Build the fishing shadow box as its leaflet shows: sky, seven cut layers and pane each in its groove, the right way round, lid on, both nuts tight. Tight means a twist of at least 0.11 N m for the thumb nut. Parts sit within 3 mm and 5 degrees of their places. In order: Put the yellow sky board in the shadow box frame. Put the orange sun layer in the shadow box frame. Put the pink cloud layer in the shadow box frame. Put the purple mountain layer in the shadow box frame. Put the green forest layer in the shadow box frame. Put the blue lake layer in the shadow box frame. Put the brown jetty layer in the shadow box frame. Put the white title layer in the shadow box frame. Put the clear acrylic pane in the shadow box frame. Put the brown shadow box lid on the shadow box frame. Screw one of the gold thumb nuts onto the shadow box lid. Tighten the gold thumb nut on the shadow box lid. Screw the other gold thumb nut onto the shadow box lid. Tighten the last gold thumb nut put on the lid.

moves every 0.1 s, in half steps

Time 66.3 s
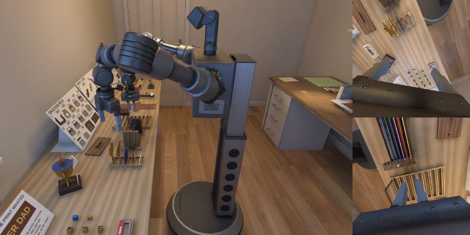C528 R428662581500600500400500496022e453559626 L433617454500600500576500435110e475534411

R474512581
R478518566e512528545
R485520547
R492520533
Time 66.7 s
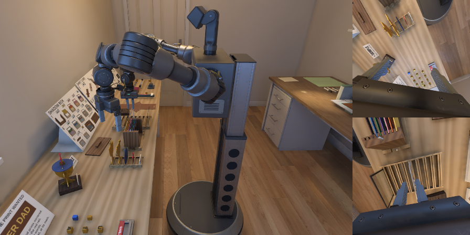C528 R424665595500600500400500496022e456563636 L433617454500600500576500435110e475533411

R496514517500500500500
hold
hold
hold
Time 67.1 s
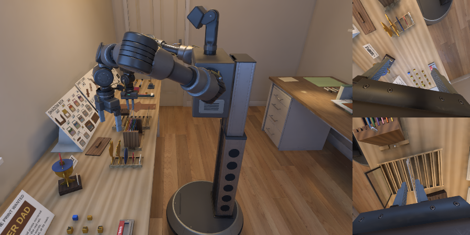C528 R423667597500600500400500496022e456564637 L433617454500600500576499435110e475533411

R499512498
R499526498
R500530500
R500522500
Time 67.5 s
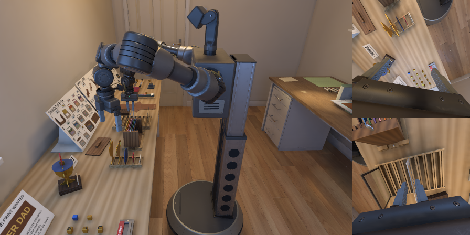C528 R423671597500600500400500496022e455567636 L433617454500600500576499435110e475533411

hold
hold
R500500500
R500500500500500500478
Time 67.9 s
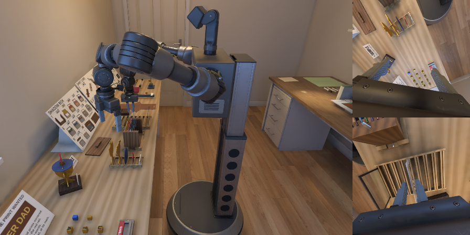C528 R423672597500600500400500496022e455567636 L433617454500600500576500435110e475533411

hold
hold
hold
hold
hold
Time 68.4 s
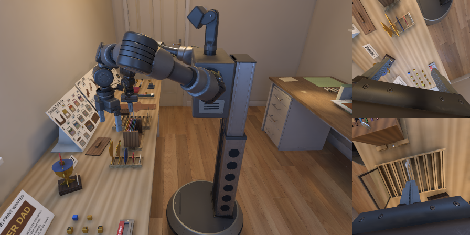C528 R423672597500600500400500496001e455568636 L433617454500600500576499435110e475533411

R500472500
R500442500
R500412500
R500398500
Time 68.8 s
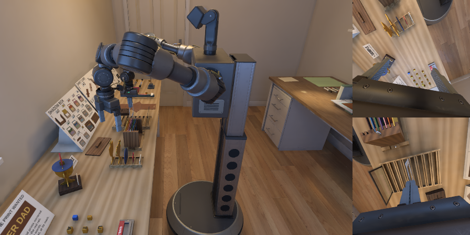C528 R423660597500600500400500496001e457561638 L433617454500600500576499435110e475533411

R501388498
R504388491
R512400466
R521422439e505442464
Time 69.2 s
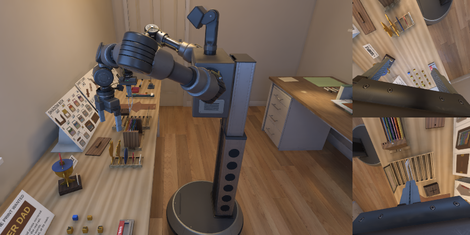C528 R424639593500600500400500496001e461548638 L433617454500600499576499435110e475533411

R531452411
R535478398
R538496391
R538500391500500500500
